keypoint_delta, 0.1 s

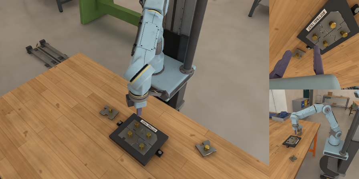R 9 606 471, 0 100 0, 28 0 -96, 59. Base. Camera 714, -1 72 70, 100 1 0

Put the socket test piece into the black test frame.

R506468529497500514505501489 B500500500
